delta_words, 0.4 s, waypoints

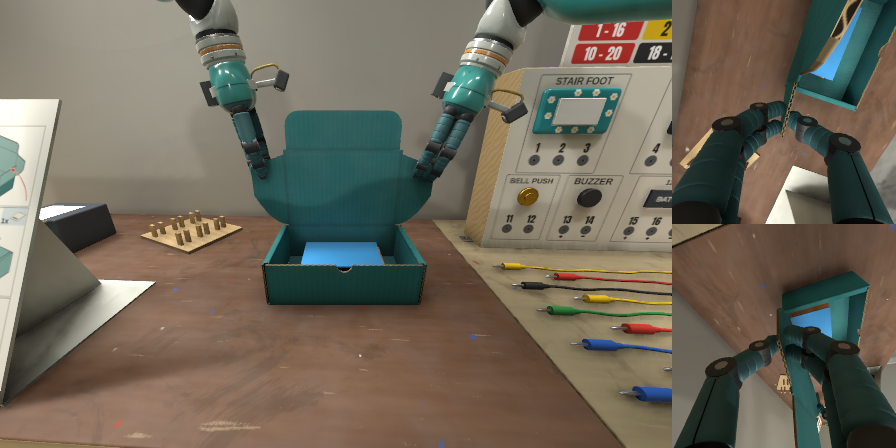R 150 70 413, -33 94 9, -28 0 -96, 2, tips 0 -11 146, 12 8 147, -12 8 148. L -126 66 416, 20 98 7, 26 1 -97, 0, tips 0 10 146, 12 -6 147, -12 -8 148. Base. Head 0 22. Camera 1080, 0 37 93, 100 0 0

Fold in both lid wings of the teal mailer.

R left 12 down 1 near 23 tipaway 2 cw 30 tipleft 1 close 2t500525486i500482491m500480489 L right 11 near 21 tipaway 2 ccw 30 tipright 1 close 1t500473483i500521489m500524485 B500500500 E497500
